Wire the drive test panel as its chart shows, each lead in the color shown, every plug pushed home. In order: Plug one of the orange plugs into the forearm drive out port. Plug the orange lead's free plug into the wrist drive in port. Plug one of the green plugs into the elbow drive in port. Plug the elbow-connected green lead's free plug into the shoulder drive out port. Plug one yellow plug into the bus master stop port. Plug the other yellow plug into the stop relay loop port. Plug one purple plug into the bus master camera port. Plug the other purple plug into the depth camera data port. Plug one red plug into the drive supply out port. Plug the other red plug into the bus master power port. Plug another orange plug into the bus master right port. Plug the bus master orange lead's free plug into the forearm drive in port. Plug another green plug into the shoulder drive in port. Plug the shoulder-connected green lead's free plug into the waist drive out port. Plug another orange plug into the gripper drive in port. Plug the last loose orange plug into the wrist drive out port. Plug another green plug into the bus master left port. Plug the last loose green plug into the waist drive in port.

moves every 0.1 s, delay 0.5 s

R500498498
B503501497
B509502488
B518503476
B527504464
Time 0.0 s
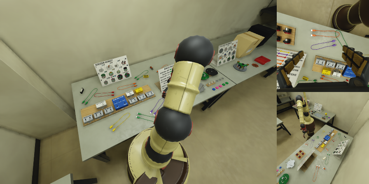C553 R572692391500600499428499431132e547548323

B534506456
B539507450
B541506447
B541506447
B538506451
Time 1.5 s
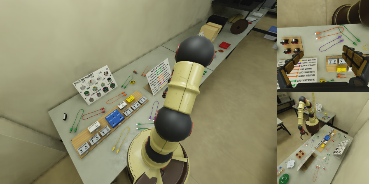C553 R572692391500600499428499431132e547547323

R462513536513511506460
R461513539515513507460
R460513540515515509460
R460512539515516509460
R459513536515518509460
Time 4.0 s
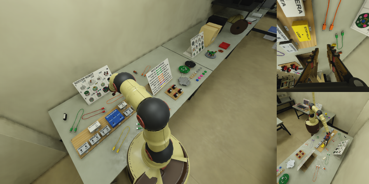C553 R465733433532579552432481571031e484600338

R501517500
R501508500
hold
hold
hold
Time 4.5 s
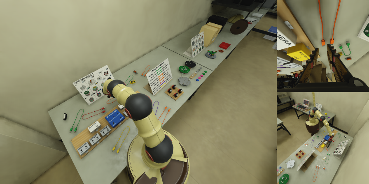C553 R458754433541580544444484581031e474621345

hold
hold
R502497499
R502496498
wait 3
R501499500
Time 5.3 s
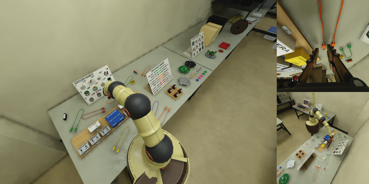C553 R458756434540580545444483581031e474623346

R501501501
R501503501
R501504501
R502504500
R502503501
R502503501501499499500
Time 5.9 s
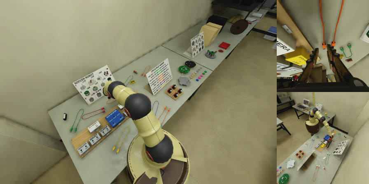C553 R458756434540580545444483581031e474623346

R501504501
R501505500
R501503501
R502502502
R504502502
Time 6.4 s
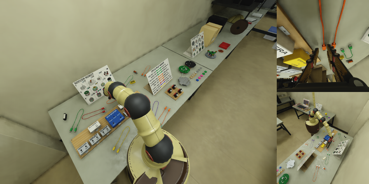C553 R459759435540580545443483581031e473625347

R505502502
R504501502
R504501503
R504501503
R505502502
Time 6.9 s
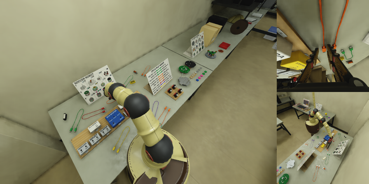C553 R459762436540579546443483580031e474628347

R505502502
R501498499
R500498497
hold
hold
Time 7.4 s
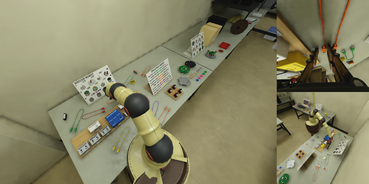C553 R461763438540579546443482580031e474629349

hold
hold
R500498501500500500490
R499498502500500500469
R499498502
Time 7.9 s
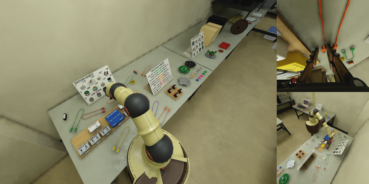C553 R461763437540579546443483580031e474629348

hold
hold
hold
hold
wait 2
R500498499
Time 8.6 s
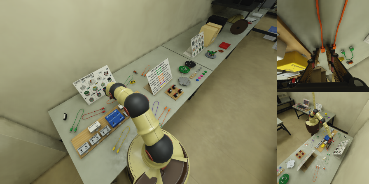C553 R460763438540579546443483580017e474630349

R500495499
R500490499
R501482500
R501477499
R501477500
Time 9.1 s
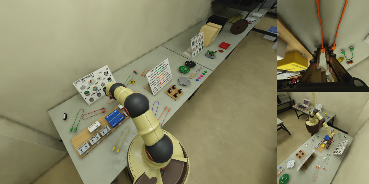C553 R460763438540579546443483580015e474630349

R501483499
R501490499
hold
hold
hold
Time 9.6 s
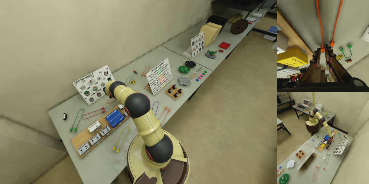C553 R460755438540579546443482580015e475623348

R501483500501501501500
R503467500502502503500
R505455502505506510500
R510455503508509516500e522465489
R513458506509511520500e527469487
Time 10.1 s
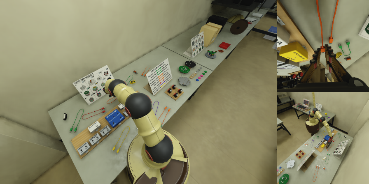C553 R460753438540579546443483580015e475621348

R515463507509512521500
R515467508509512522500
R514470507509511523500
R512469505508510524500
R510467504507509524500
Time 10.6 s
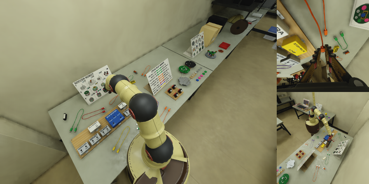C553 R463736439531581550454466582015e485603342

R508466503505508524500
R506467502503507525500
R504466502501506526500
R503467502500504526500
R502468502498503524500
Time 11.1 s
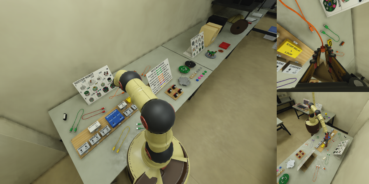C553 R469718444505580559495441581015e500591332

R501470500496501522500
R500469500494500522500
R500467498492499523500
R499463497490498524500e518479516
R499461496488497524500
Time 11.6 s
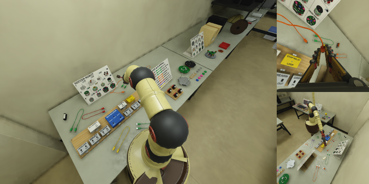C553 R471701446475575562530445578015e510576331

R499456497487496523500
R499453497485496521500
R499448498488496516500
R499441498493497509500
R499437498
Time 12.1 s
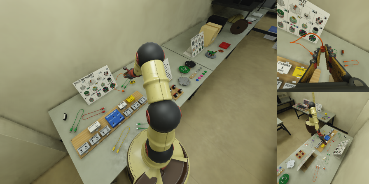C553 R471686445448568553546470584015e519559339

R499437498
R499445498500500500500
R500454500
R500466501
R500475500
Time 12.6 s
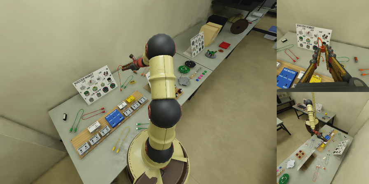C553 R470659444428559537546499589015e525549335

R500484499
R500491498
hold
hold
hold
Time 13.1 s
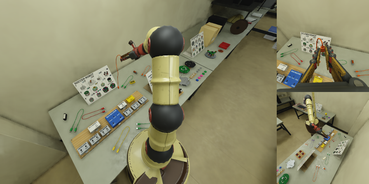C553 R470635445429559537546500589015e525542327

hold
hold
R499498497
hold
hold
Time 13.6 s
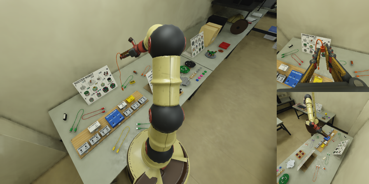C553 R470633445428559537546499589015e525541326

hold
R500498498
hold
hold
hold
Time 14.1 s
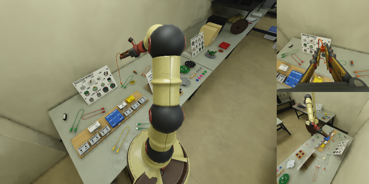C553 R470633444428559537546499589015e525541326

hold
hold
hold
hold
hold
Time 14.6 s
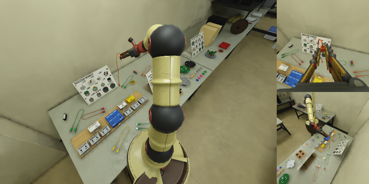C553 R470633444428559537546499589015e525541326

hold
hold
R499498498500499500500
R497498497500497500500
R493498495500494500500
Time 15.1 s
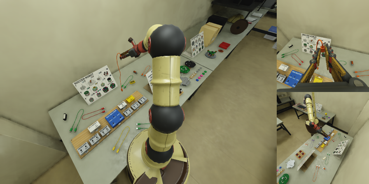C553 R470633444428559537546499589015e525541326

R489498492500491500500
R485498490500489500500
R479498488500487501500
R474498485500486501500
R470498482500485501500
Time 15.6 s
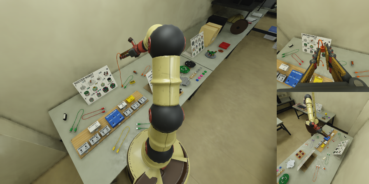C553 R469633444428559535543499590015e525542328

R467499479500485500500
R464498478500485500500
R463498478500485500500
R463497478500486501500
R464500478500486501500
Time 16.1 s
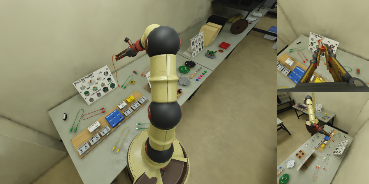C553 R459633439421559518523500597015e522545332

R467507480500487501500
R471517482500488501500
R476529485500490501500
R480536488500492501500
R485539490
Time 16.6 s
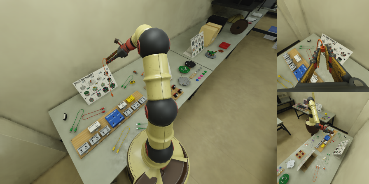C553 R440633428419559497496500600015e515548336

R491539491501499500500
R503538492
R516536493
R533535493500499500500
R546535492500498500500
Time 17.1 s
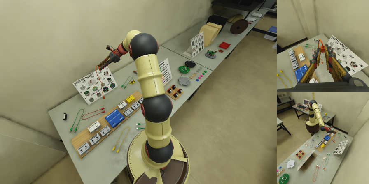C553 R426649420421558482477500597015e508557344

R553534491500496499500
R553533490500494499500
R551535489499492499500
R550537489499491499500
R549538489500491499500
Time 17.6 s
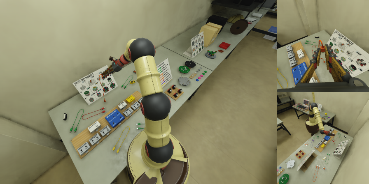C553 R435667418421558481477499597015e512563350

R548539489500491499500
R547540488500490499500
R546541488500490499500
R545541489500490500500
R544543489501490500500
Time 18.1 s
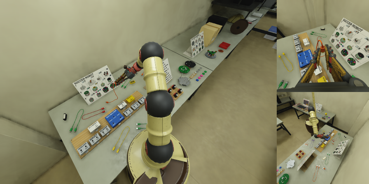C553 R464688413424558471464500593015e522573358

R541546490501490499500
R538548491500491499500
R531547492500491499500
R524545494501492499500
R516538496501493498500
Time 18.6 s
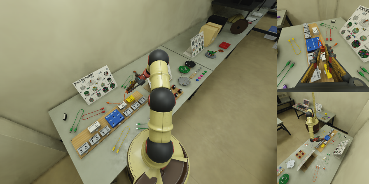C553 R485708408429558459450500587015e533590368

R510531497501495499500
R505522498501497499500
R503515498
R501506499
hold
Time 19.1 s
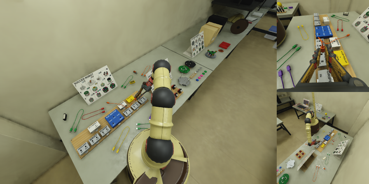C553 R502733404436558449437499578015e539612375

hold
hold
hold
R500499499
R500501500
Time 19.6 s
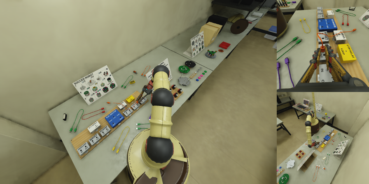C553 R504742404439559447434500575015e540618377

R499503501500501500500
R499504502
R499504502500502500500
R499504501
R500503500501501500500
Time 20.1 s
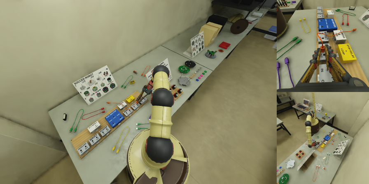C553 R504743404439559447434500575015e540619377

R500503500501501500500
R499502499
R498502498
R498501498
R499502498
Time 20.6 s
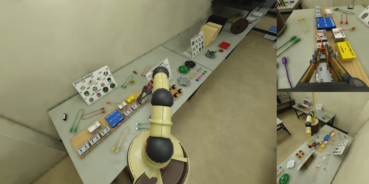C553 R504746406438558448436500577015e540622377

R499501498
R499501498
R500502498
R501503498
R500504499
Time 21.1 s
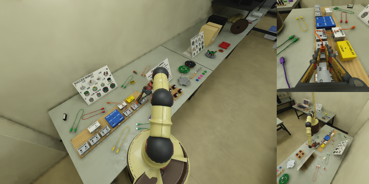C553 R503748406437559449436500577015e540623377

R500505499501500499500
R500505499502500498500
R500505498
R499506498502500498500
R499508498502500497500
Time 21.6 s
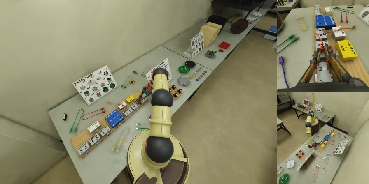C553 R503749406437558449437499577015e540625378

R499508498
R499508498
hold
hold
R499503498500501499500
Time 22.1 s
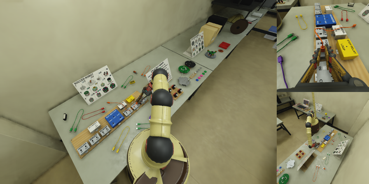C553 R503751406438560449436499577014e539625379

R500499498500501499510
R500498497500501499508
hold
R500498497500501500500
hold
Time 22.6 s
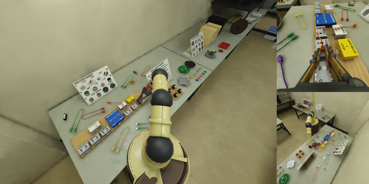C553 R503751407438560449436499577014e539626380

hold
hold
R498497498
R497495497
R497495497
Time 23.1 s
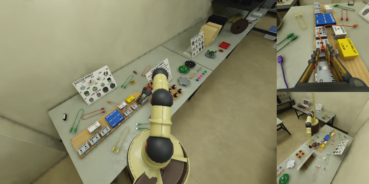C553 R503751405438560450437500578022e540624378

hold
hold
R501498499500500500477
hold
hold
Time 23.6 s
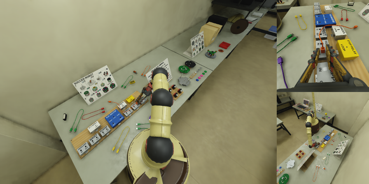C553 R502750405438560450437500578023e539623377

hold
hold
hold
hold
hold
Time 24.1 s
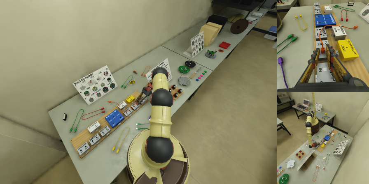C553 R502750405438560450437500578022e539623377

hold
hold
hold
hold
R500499498500500499500
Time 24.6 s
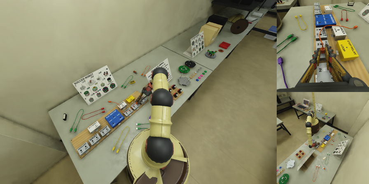C553 R502750405438560450437500578015e539623377

R500500498501500498500
R500501498
R500502498
R500504498
R500505498
R500506497
